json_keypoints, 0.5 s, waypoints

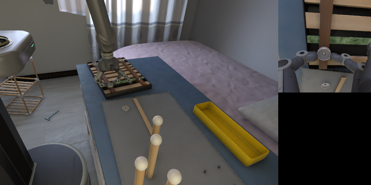R 489 162 829, 5 1 -100, 97 22 5, 30, tips 0 -29 158, 30 114 165, 0 24 159, -30 115 165. Base. Camera 406 -676 1366, 25 78 -57, 96 -25 7
{"arm": {"points": [483.2, 160.0, 948.5, 464.5, 155.9, 827.5, 513.2, 167.1, 829.9], "thumb": [0.0, -29.1, 157.9], "index": [30.3, 114.4, 165.2], "middle": [0.0, 24.1, 159.5], "ring": [-30.3, 114.8, 165.1]}, "base": [0.0, 0.0, 0.000]}

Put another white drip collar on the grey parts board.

{"arm": {"points": [482.5, 160.0, 953.3, 471.1, 157.6, 832.6, 505.3, 165.5, 834.3], "thumb": [0.0, -27.4, 157.0], "index": [30.3, 111.0, 167.4], "middle": [0.0, 21.4, 158.5], "ring": [-30.3, 111.6, 167.2]}, "base": [0.1, 0.0, 0.000]}
